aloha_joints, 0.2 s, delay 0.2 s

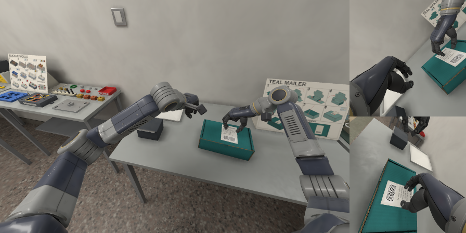R joints 52 67 -47 74 79 -93 -42, 550 -307 111, 1 0 -100, 60 80 0, 36, tips 15 21 124, 24 72 126, 6 72 125, -10 40 66, -22 39 60. L joints 9 80 -62 87 45 -71 35, 564 -100 199, 25 -18 -95, -78 54 -31, 14, tips 15 -32 124, 24 -61 126, 7 -61 125, -10 -40 66, -21 -39 60. Torso joints 416. Base. Head -2 38. Camera 120 -4 539, 78 -3 -63, -4 -100 0
[0.152, 1.390, -1.085, 1.519, 0.784, -1.241, 0.617, 0.15, 0.015, -0.032, 0.124, 0.024, -0.061, 0.126, 0.007, -0.061, 0.125, -0.010, -0.040, 0.066, -0.021, -0.039, 0.060, 0.903, 1.176, -0.820, 1.292, 1.378, -1.631, -0.738, 0.38, 0.015, 0.021, 0.124, 0.024, 0.072, 0.126, 0.006, 0.072, 0.125, -0.010, 0.040, 0.066, -0.022, 0.039, 0.060, 0.416, 0.000, 0.000, 0.000, -0.039, 0.672]

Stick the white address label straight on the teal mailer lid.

[0.152, 1.391, -1.084, 1.516, 0.785, -1.241, 0.615, 0.14, 0.015, -0.032, 0.125, 0.024, -0.061, 0.125, 0.007, -0.061, 0.125, -0.010, -0.040, 0.065, -0.021, -0.039, 0.059, 0.991, 1.070, -0.846, 1.502, 1.360, -1.658, -0.659, 0.38, 0.015, 0.021, 0.124, 0.024, 0.072, 0.126, 0.007, 0.072, 0.125, -0.010, 0.040, 0.066, -0.021, 0.039, 0.059, 0.415, 0.000, 0.000, 0.000, -0.039, 0.672]
